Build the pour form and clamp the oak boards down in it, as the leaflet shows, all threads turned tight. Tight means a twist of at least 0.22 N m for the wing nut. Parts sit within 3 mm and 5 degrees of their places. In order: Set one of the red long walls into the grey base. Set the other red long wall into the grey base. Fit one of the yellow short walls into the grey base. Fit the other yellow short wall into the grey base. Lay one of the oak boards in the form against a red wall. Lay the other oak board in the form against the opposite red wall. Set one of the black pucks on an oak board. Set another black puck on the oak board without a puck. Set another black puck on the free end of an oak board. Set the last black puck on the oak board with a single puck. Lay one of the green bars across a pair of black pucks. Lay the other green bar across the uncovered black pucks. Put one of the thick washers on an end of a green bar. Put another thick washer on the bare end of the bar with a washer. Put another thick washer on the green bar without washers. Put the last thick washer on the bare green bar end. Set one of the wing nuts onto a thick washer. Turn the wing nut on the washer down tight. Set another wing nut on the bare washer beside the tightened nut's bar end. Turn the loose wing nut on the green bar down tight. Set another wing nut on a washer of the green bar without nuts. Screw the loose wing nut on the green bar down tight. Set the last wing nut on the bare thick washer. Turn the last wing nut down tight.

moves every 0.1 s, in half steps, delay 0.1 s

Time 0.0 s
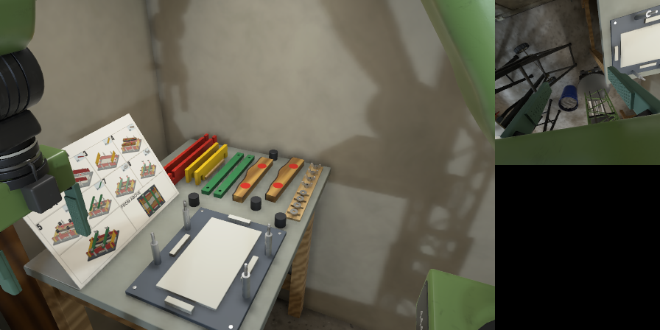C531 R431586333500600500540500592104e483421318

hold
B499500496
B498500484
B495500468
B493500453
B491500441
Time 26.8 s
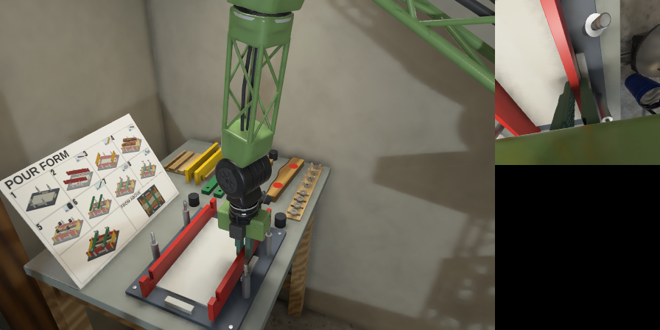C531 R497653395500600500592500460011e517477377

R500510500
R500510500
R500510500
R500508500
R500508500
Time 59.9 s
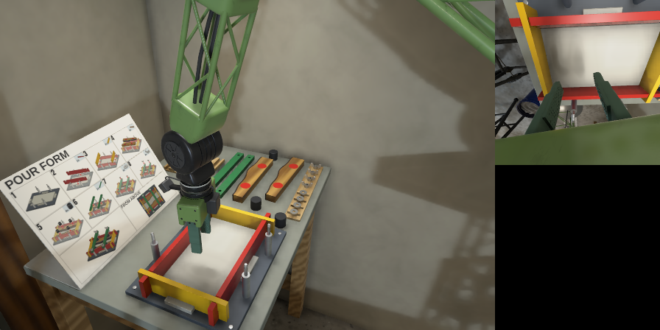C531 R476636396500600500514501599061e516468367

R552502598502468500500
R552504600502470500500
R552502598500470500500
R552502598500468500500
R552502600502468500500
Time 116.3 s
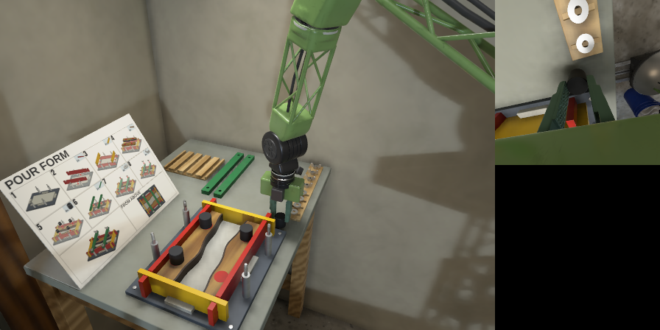C531 R523660440500600500592500460032e544488406

R500464500
R498434498
R495414493
R486406478
R474410461
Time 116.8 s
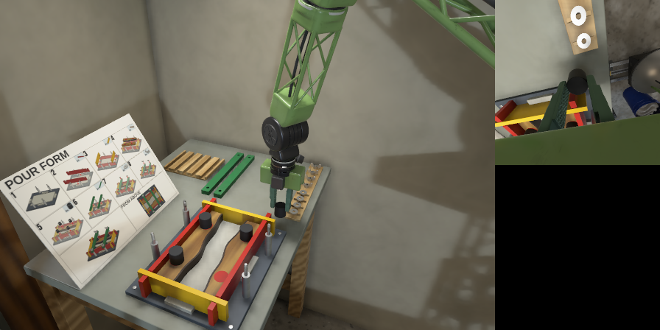C531 R522645439500600500592500460032e547473399

R458430439
R450450424
R443472413
R439482411
R437488409
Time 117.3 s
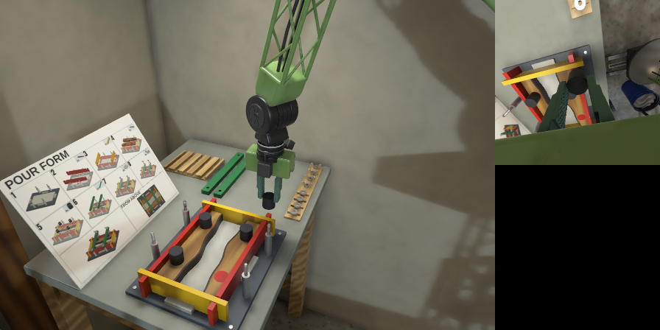C531 R508630418500600500592500460032e538461382

R439486409
R439486409
R439488409
R439496409
R441506413
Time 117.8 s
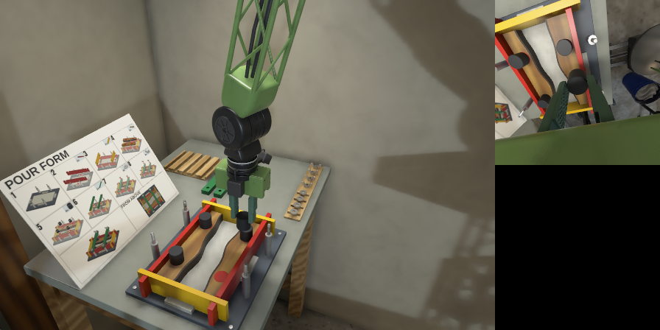C531 R493628396501600500592500460032e524457365

R453534431
R467560450
R483562474
R493544489
R500520498
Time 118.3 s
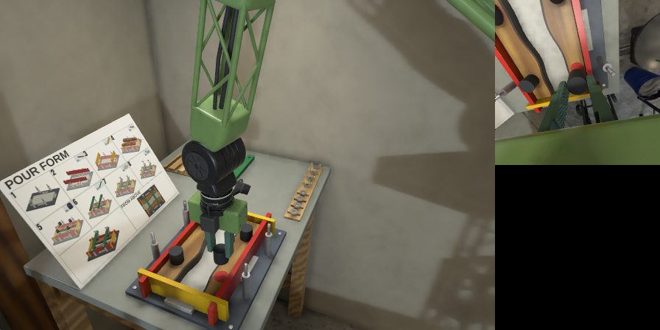C531 R484639382501600500592500460032e513466360

R500508502
hold
hold
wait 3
R500510500
R500524500
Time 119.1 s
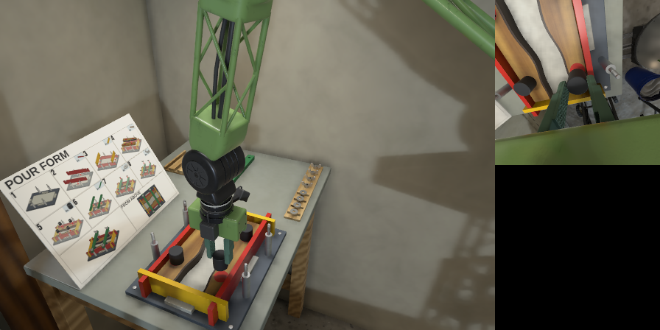C531 R484640382500600500592500460032e512467361

R500534500
R500534500
R500528500
R500520500
R500510500
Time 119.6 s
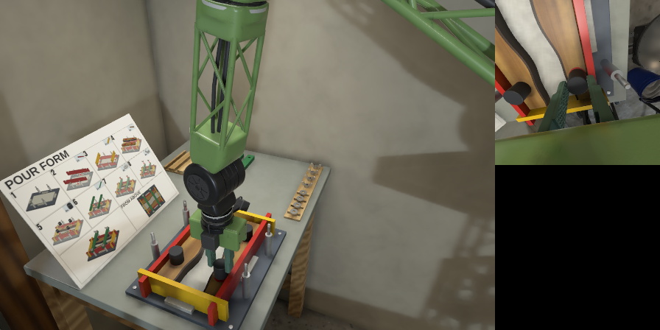C531 R484648382500600500592500460032e509474364

hold
hold
R500500500500500500510
hold
hold
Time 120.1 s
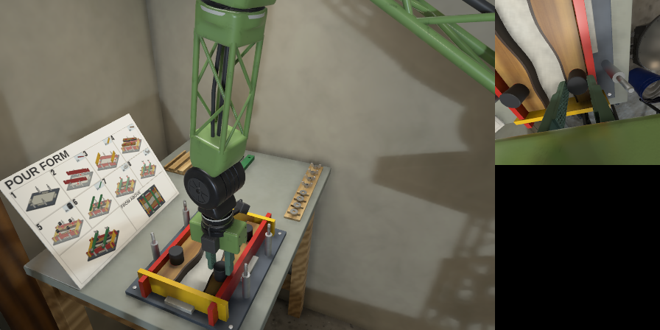C531 R484649382500600500592500460041e509474364

hold
hold
hold
R500484500
R500466504
R501450526
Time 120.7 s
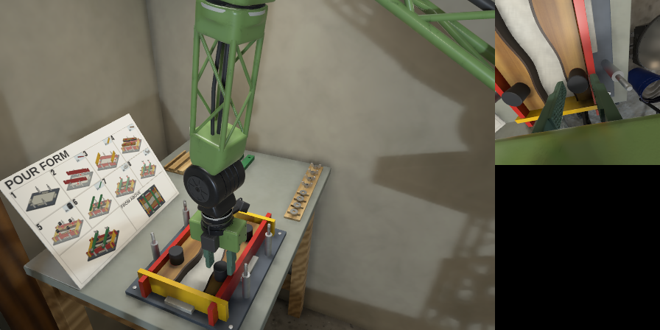C531 R484645382500600500592500460042e510471363

R502448553500500500495
R503466583
R503492601
R502506613
R504506613
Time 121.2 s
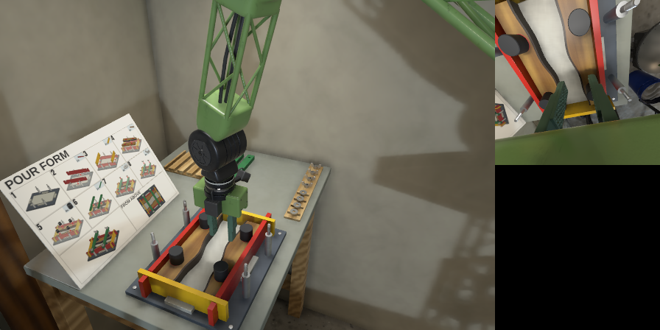C531 R485639404500600500592500460037e519470373

R504504611
R504504611
R504506613
R504504613
R504504611
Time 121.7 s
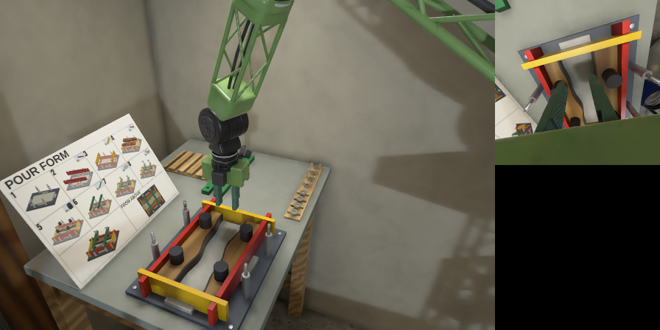C531 R486640437501600500592499460037e527479388

R504506611
R502504611
R502506611
R504504611
R504506611
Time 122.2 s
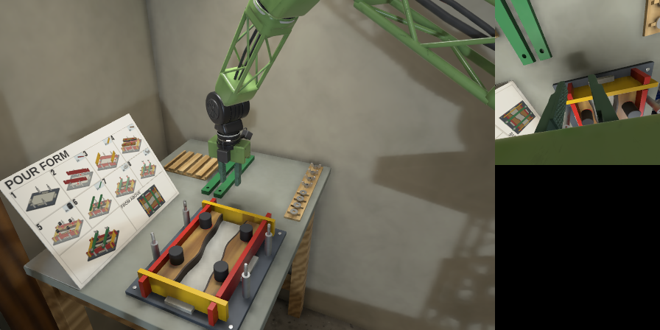C531 R487641464501600500592499460037e533492402

R504504613
R502506611
R504506611
R502508609
R503518603
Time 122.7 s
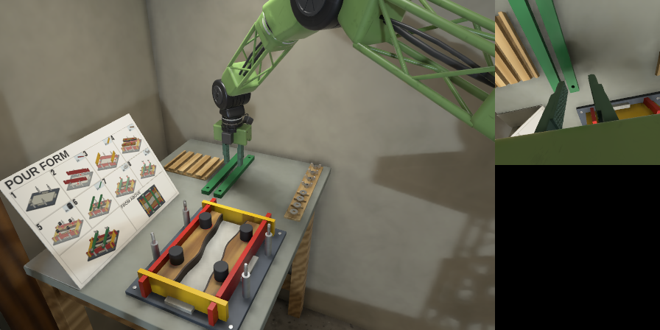C531 R488643496501600500592499460037e538512414

R503530587
R502538555
R500536522
R498522504
hold
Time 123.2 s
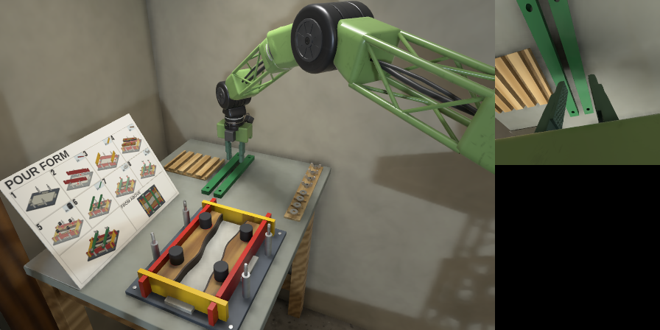C531 R488650506500600500592500460037e540529420

hold
hold
R500500500
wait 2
R500512500500500500497
R500524500
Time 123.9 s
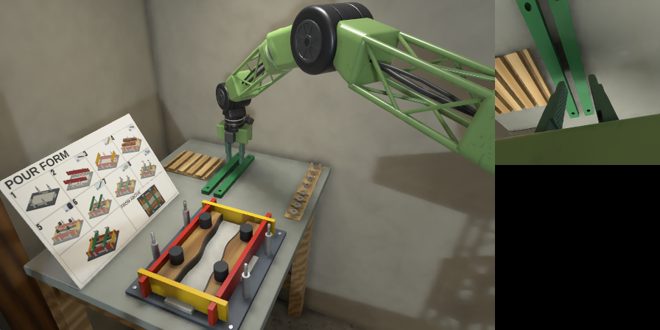C531 R488652506500600500592500460034e540530420

R500540500
R500546500
R500546500
R500540500
R500532500
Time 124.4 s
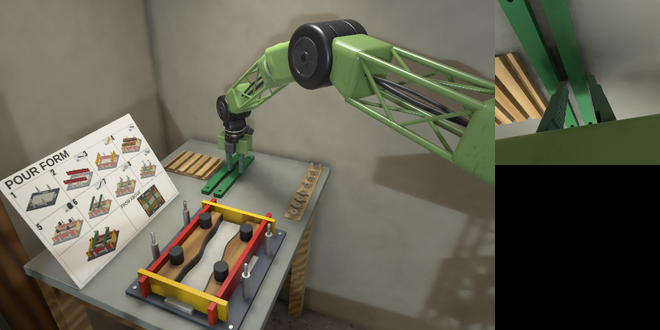C531 R488662506500600500592500460034e539538422

R500526500
R500516500
hold
hold
R500500500500500500466
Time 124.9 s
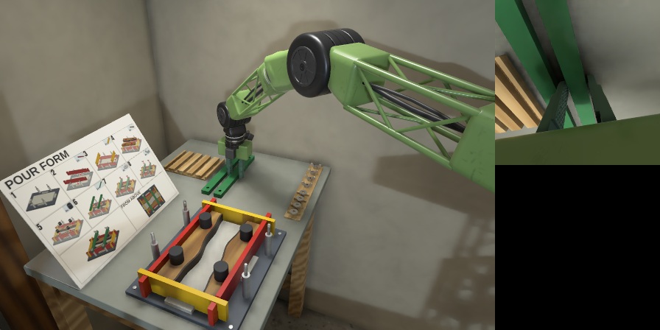C531 R488666506500600500592500460034e539541422

hold
hold
hold
hold
hold
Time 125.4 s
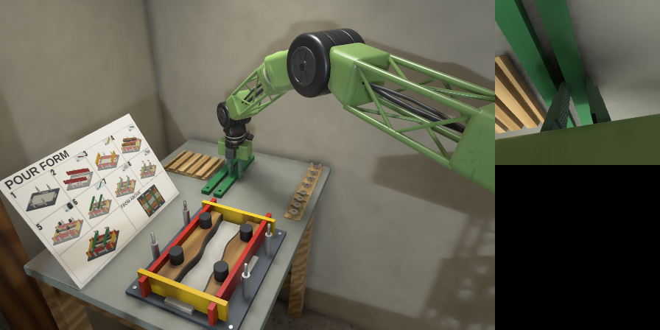C531 R488666506500600500592500460027e539541422

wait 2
R500484500
R500466498
R501438492500496500500
R500422484500490500500
R498412462500480500500
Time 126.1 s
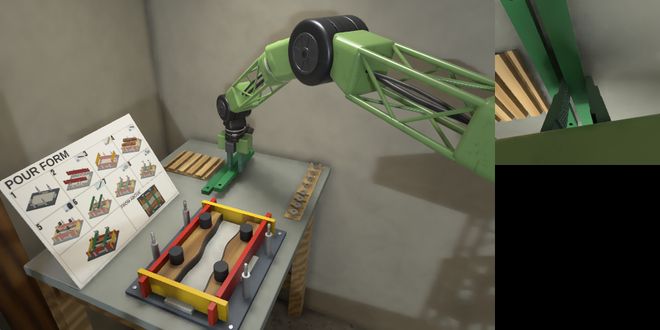C531 R488652503500600501594500465027e539530420

R497420437498468500500
R495440417498458500500
R496460405498450500500
R495474397500446500500
R495476393500444498500
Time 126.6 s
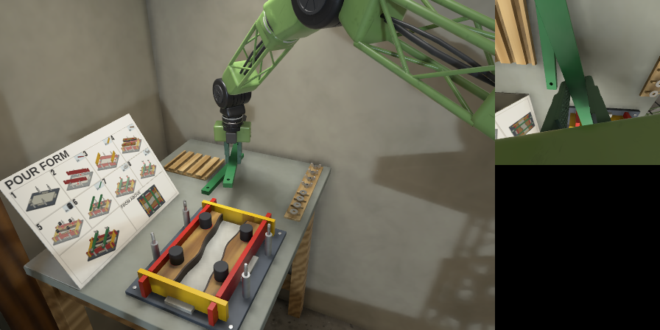C531 R487640482500600500600500502027e537502409

R495480395498444498500
R495480395498446500500
R495480395498446500500
R495480393498444500500
R495480395498444500500
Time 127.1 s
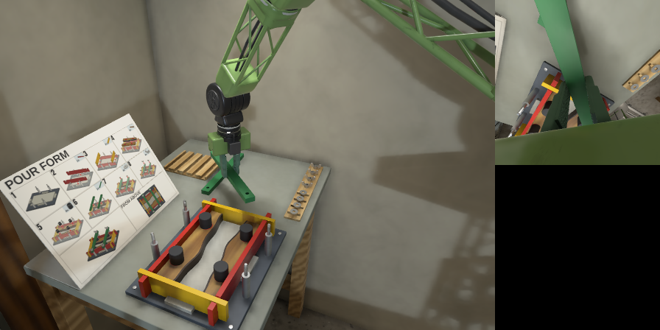C531 R486635454500600500586500551027e533483396

R495480397500446500500
R495480395500446498500
R493484395500446498500
R494496405498450500500
R497510419498456500500
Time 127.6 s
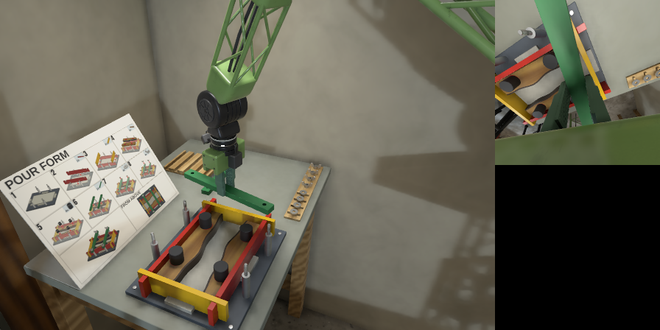C531 R485631425500600500548500588027e528470381

R499524450498472500500
R498530478
R500522496500498500500
hold
hold
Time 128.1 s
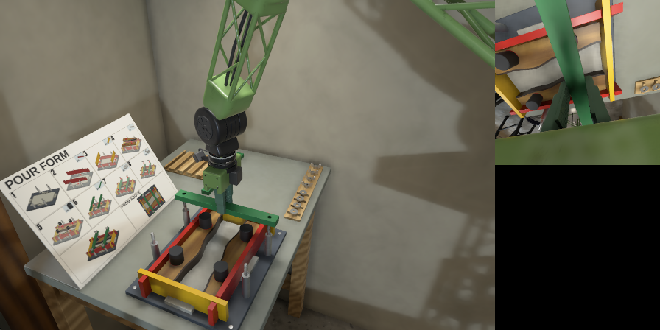C531 R484636420500600500540500592027e524472380

hold
hold
hold
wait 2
R500504500
R500508500
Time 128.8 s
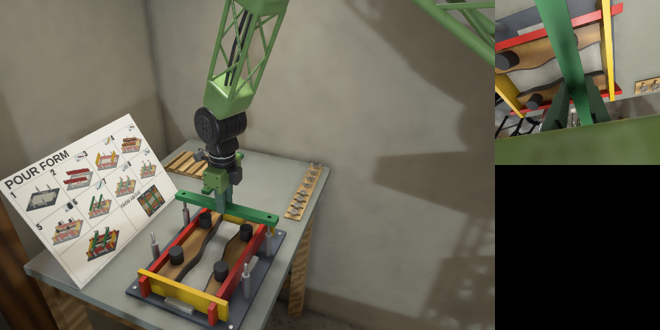C531 R484636420500600500540500592027e524472380

R500510500
R500510500
R500510500
R500512500
R500512500
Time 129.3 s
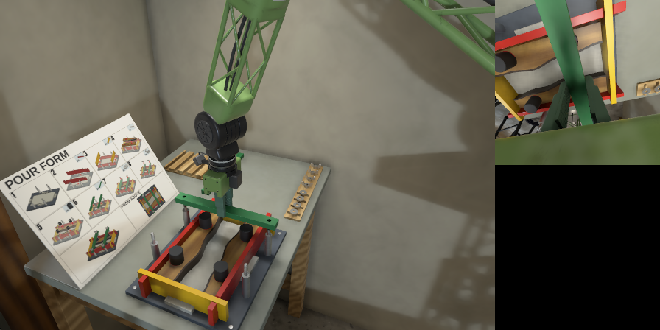C531 R484639420500600500540500592027e523474381

R500510500
R500510500
R500510500
R500510500
R500510500
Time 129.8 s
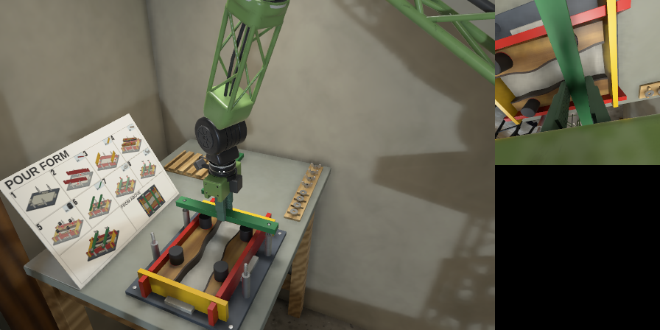C531 R484642420500600500540500592027e522476382

R500512500
R500512500
R500512500
R500510500
R500510500
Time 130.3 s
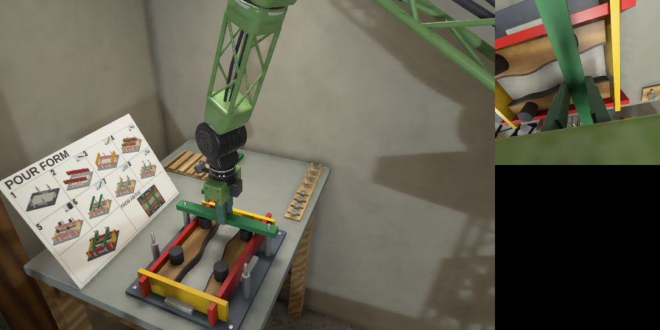C531 R484646420500600500540500592027e521479383

R500508500
hold
hold
R500500500
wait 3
R500500500500500500510
R500500500500500500508
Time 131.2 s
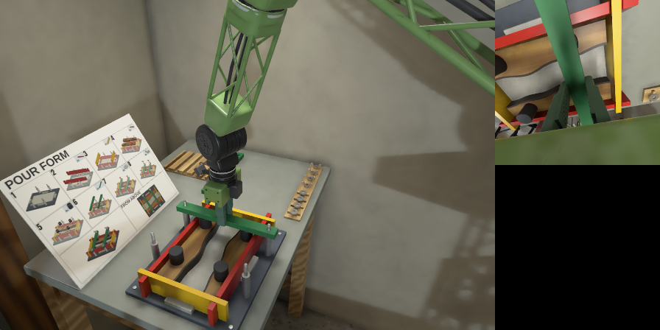C531 R484646420500600500540500592028e521479383

hold
hold
hold
hold
R500486500
R500468502
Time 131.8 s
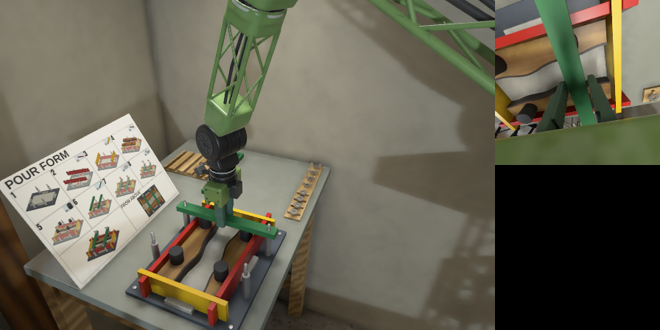C531 R484644420500600500540500592035e522479383

R499440510500494500500
R499426526500486500500
R496434556500472500500
R495460586500458500503
R491488606498450500503
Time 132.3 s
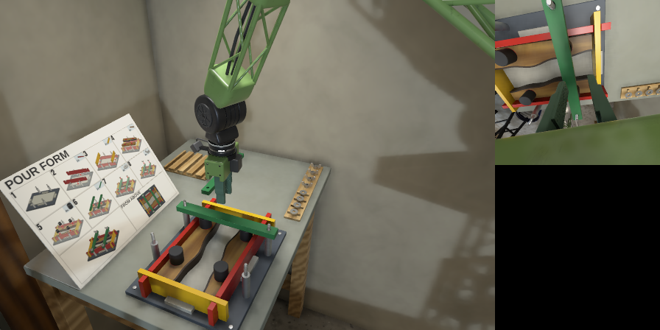C531 R483630431500600500521500598037e528471383

R492506608500446500500
R492514610500446500500
R492516610502446500500
R492516610502446500500
R492516610502444500500
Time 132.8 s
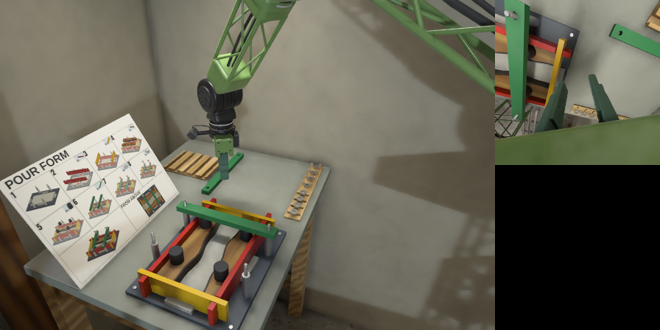C531 R481633460500600499472501596038e532487397

R490516610502444500500
R490516610500446500500
R492514610500446502500
R492516610502446502500
R493518606502446500500
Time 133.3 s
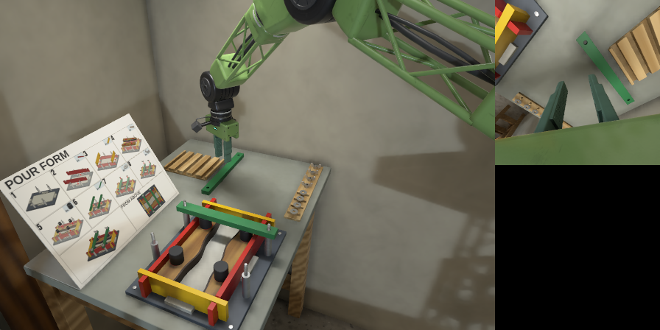C531 R479637493500600499426501567038e534510411

R491522602502448500500
R493540588502456500500
R494558570502466502500
R494560540502480502500
R496548518502492500500
